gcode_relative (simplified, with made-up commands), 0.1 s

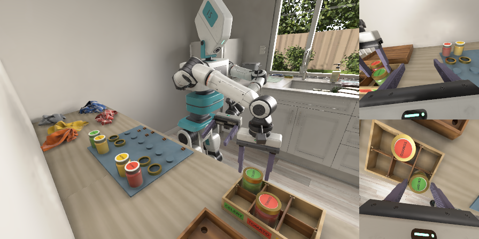R 583 -417 973, 0 0 -100, -97 -25 0, 78. L 384 -379 1023, 11 -96 -26, -99 -12 1, 99. Base. Camera 747 -916 1419, -67 61 -42, 70 71 -7

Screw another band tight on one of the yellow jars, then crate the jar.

T1 G91 G1 X-11.3 Y-5.3 Z8.9 A0.0 B0.0 C3.5 S78.4
